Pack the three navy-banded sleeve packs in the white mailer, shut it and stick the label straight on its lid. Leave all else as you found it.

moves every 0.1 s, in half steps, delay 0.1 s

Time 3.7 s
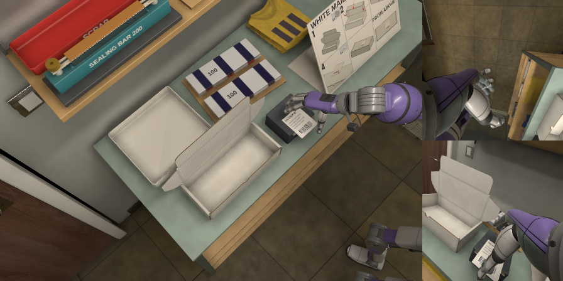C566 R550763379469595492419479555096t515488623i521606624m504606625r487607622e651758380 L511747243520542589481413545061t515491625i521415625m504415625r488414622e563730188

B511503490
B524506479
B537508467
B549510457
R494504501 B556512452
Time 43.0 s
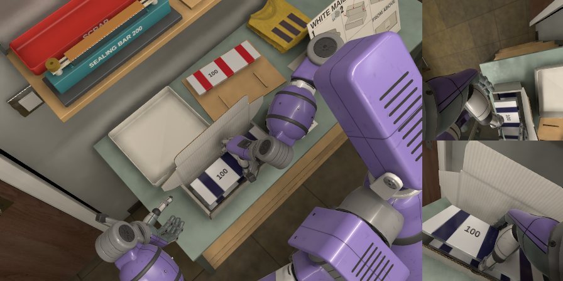C566 R497770347488599489431500573085t516498625i521599626m504598626r488598622e559708398 L453747306548542577497413549061t515491625i521415625m504415625r488414622e484731237

R497512505
R496528509
R496540509
R498546507
R499542504e499520494
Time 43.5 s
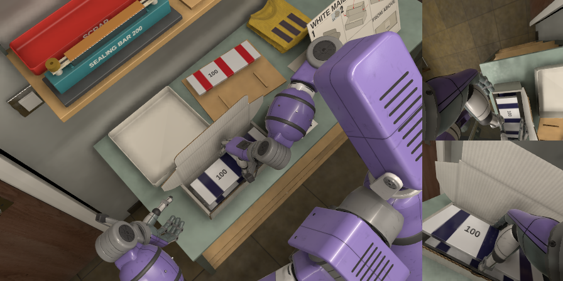C566 R496778349489599489431500573085t516498625i521598626m504598626r488598622e559712397 L453747306548542577497413549061t515491625i521415625m504415625r488414622e484731237

R500536500e496516493
R500530500e498516492
R500530500
R500526500500500500500
R500524500t499525501m499493501
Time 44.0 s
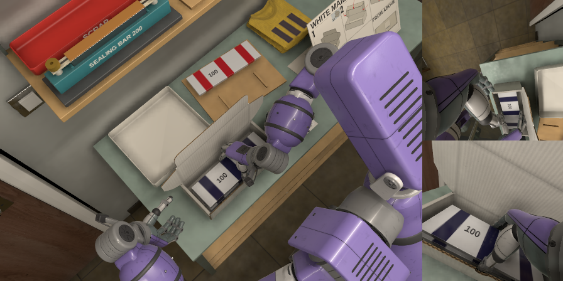C566 R496787349489599489431500573085t516498625i521598626m504598626r488598622e559717396 L453747306548542577497413549061t515491625i521415625m504415625r488414622e484731237

hold
R502504500
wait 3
Rt500519502i499488502m500495500r501496500
R500500500t500506501i500496501m500498500r500499500
Rt500499500i500501500m500501500r500501500
Rt500499500i500501500m500502500r500502500
